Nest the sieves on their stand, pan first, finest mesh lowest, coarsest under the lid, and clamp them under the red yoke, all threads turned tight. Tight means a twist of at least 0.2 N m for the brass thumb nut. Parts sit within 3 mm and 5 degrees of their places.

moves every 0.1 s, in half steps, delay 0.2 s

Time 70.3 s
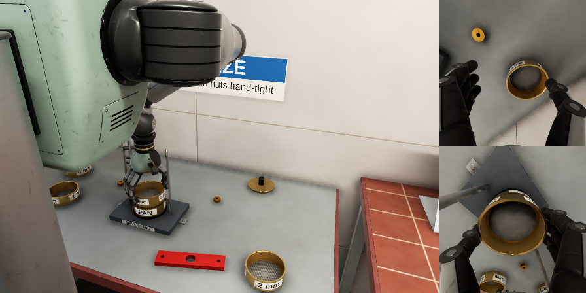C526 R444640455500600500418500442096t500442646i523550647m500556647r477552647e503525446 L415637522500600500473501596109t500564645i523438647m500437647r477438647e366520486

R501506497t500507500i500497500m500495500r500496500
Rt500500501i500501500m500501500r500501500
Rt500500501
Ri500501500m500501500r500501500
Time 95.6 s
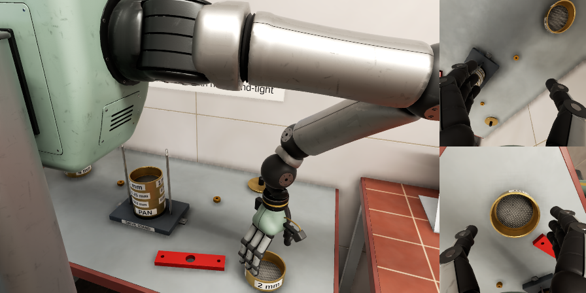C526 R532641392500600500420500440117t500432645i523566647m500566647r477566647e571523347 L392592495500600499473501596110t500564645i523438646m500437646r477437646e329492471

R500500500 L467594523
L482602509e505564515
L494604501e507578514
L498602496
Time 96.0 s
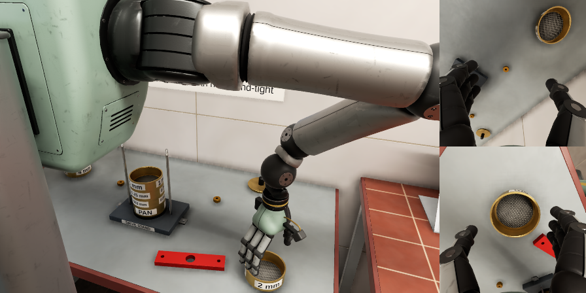C526 R532641393500600500420500440117t500432645i523566647m500566647r477566647e571523347 L385613500500600499473501596110t500564645i523438646m500437646r477437646e327503473

L500600496
L501586497
L500564496
L498538496
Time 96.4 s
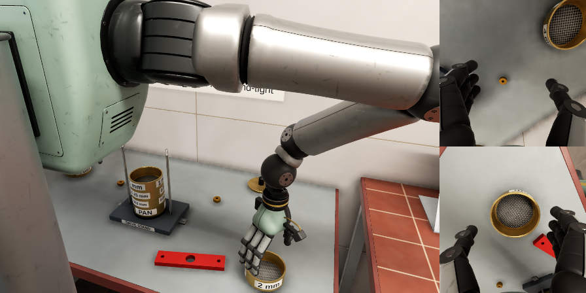C526 R532641393500600500420500440117t500432645i523566647m500566647r477566647e571523347 L385632500500600500473500596110t500564645i523438646m500437646r477437646e331516476

L499514498
hold
hold
hold
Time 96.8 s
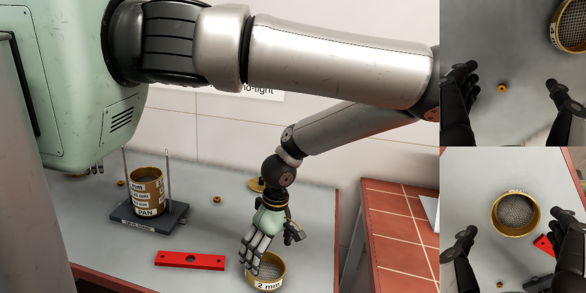C526 R532641393500600500420500440117t500432645i523566647m500566647r477566647e571523347 L385637500500600500473500596110t500564645i523438646m500437646r477437646e332519476

hold
R495518498
R489538496501500497500
R491548496
R496546497t500503500i500499500m500498500r500499500
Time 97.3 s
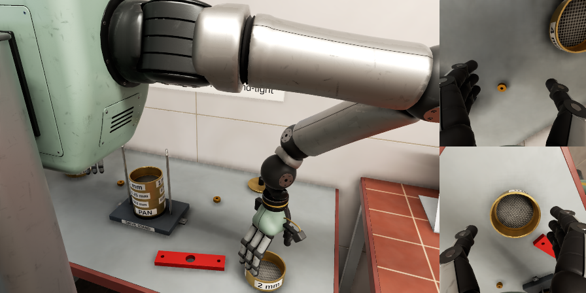C526 R531644392500600500420500440117t500432645i523566647m500566647r477566647e571525350 L385637500500600500473500596110t500564645i523438646m500437646r477437646e332519476

R499536498t500507500i500495500m500495500r500495500
R499522498t500510500i500492500m500492500r500492500e500506518
R499510498t500511500i500490500m500490500r500490500 Le496506497
Ri500489500m500489500r500490500
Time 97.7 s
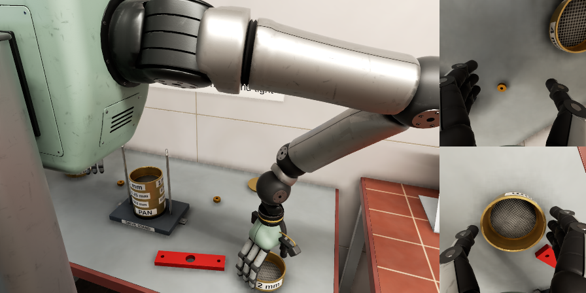C526 R530653392501600500420501440109t500436645i523563647m500563647r477563647e571529354 L385637500500600500473500596110t500564645i523438646m500437646r477437646e332519476

Rt500501501i500489500m500501500r500489500
Rt500499501i500499500m500497500r500499500
Rt500512502i500498500m500492501r500497500
Rt500525501i500493501m500486501r500493501
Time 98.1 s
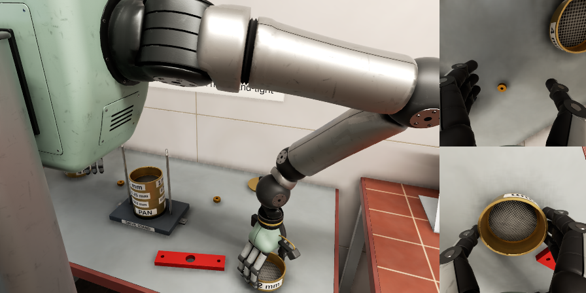C526 R530654392501600500420501440101t500439645i523552647m500558646r477552647e571529355 L385637500500600500473500596110t500564645i523438646m500437646r477437646e332520476

Rt500528501i500490501m500485502r500490501
Rt500528499i500485500m500480500r500485500
Rt500528498m500479500
Ri500484500r500484500
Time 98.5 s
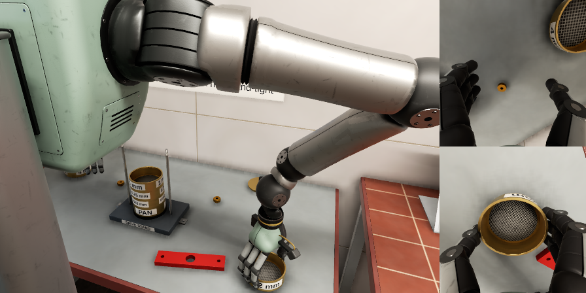C526 R530654392501600500420501440096t500443645i523551647m500556646r477552647e571529355 L385637500500600500473500596110t500564645i523438646m500437646r477437646e332520476

R499496498i500485500r500485500
R498472501
R498444505
R501420520
R501404533
R501396542
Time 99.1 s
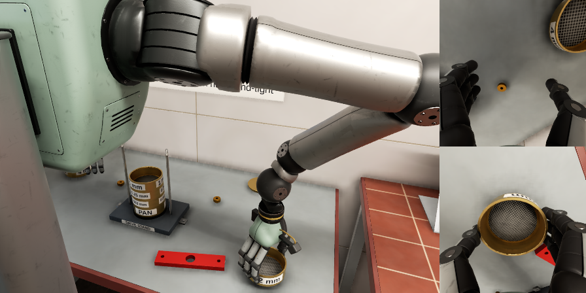C526 R530643394500600501420501440096t500443645i523551647m500556646r477552647e571525350 L385637500500600500473500596110t500564645i523438646m500437646r477437646e332520476

R499396543
R495396547
R487400549e507474541
R474408556498500501500e507472563
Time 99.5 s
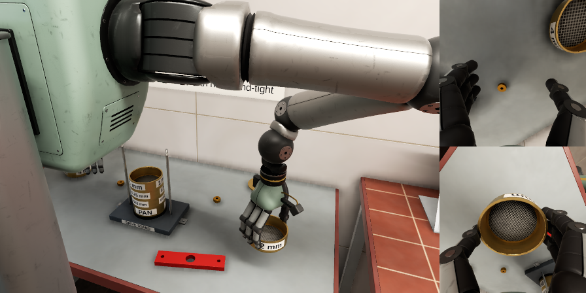C526 R531621404501600501420501440096t500443645i523551647m500556646r477552647e572520351 L385637500500600500473500596110t500564645i523438646m500437646r477437646e332520476

R461416560e505472585
R444430566501500502500e498462606 Le501502502
R431440568e485442622
R425450569e469426634
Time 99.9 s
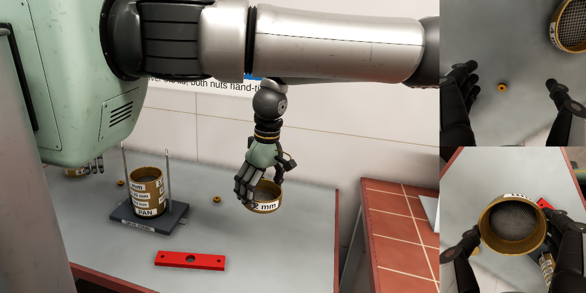C526 R525605415500600500420500440096t500443645i523551647m500556646r477552647e572513368 L385637500500600500473500596110t500564645i523438646m500437646r477437646e332519476

R420460567e455420633
R414466566e446434624
R410466561e440450611
R409466555499500503500e430450601
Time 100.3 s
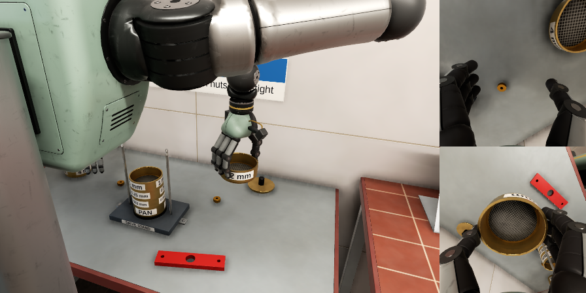C526 R509595430501600501420501440096t500443645i523551647m500556646r477552647e564497396 L385637500500600500473500596110t500564645i523438646m500437646r477437646e332520476

R406466550e424452592
R404466544e423464582
R401466539e423474573
R400464533e419476566
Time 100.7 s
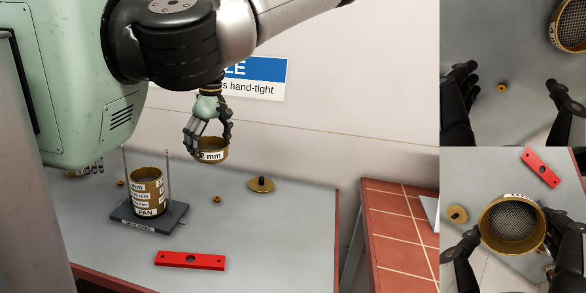C526 R489588442501600500419501441096t500443645i523551647m500556646r477552647e548487416 L385637500500600500473500596110t500564645i523438646m500437646r477437646e332519476

R399464526e418478559
R397466523e415482554
R395468519e412484547
R395476519e408490544
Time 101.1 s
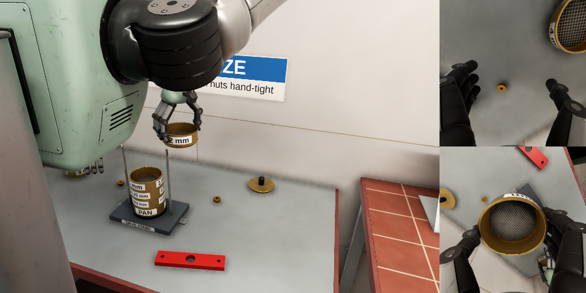C526 R464580450501600500419501441096t500443645i523551647m500556646r477552647e529482429 L385637500500600500473500596110t500564645i523438646m500437646r477437646e332519476

R403494517e413502540
R436540510e436528537
R468584503e459556534
R494602501e479568529
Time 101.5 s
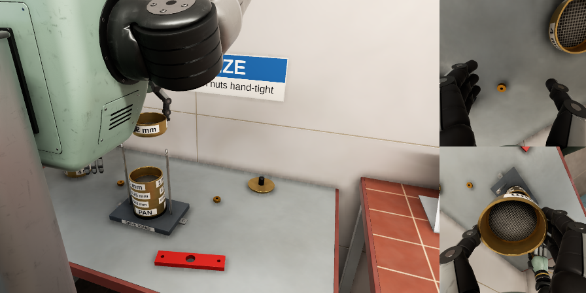C526 R445579454501600501420501441096t500443645i523551647m500556646r477552647e511483438 L385637500500600500473500596110t500564645i523438646m500437646r477437646e332519476

R504600498e491568522
R504580496e490556516
R502554495e494536510
R500526496500500500500
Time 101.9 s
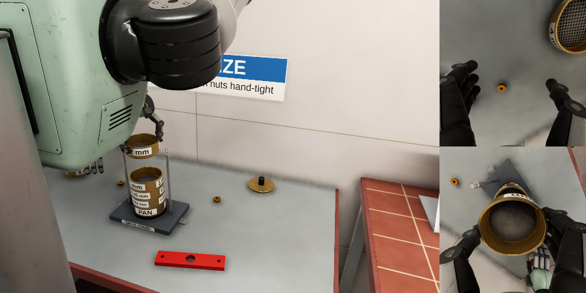C526 R443600455501600500420501441096t500443645i523551647m500556646r477552647e507496443 L385637500500600500473500596110t500564645i523438646m500437646r477437646e332519476

hold
hold
hold
hold
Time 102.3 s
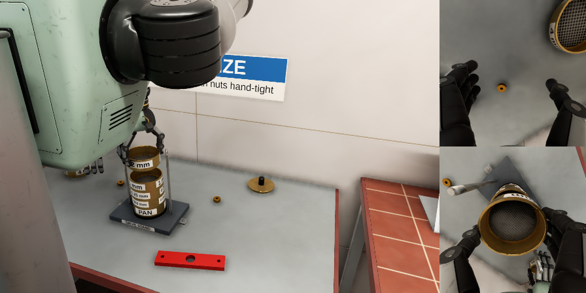C526 R443606455501600500420501441096t500443645i523551647m500556646r477552647e506499444 L385637500500600500473500596110t500564645i523438646m500437646r477437646e332519476

hold
R503498496
R504498496
hold
hold
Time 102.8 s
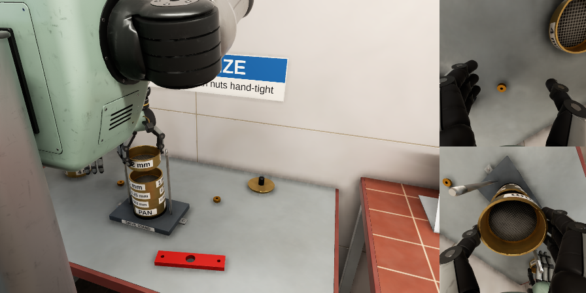C526 R443606455501600500420501441096t500443645i523551647m500556646r477552647e507498444 L385637500500600500473500596110t500564645i523438646m500437646r477437646e332519476

hold
R504514498
R504532500
R504538498
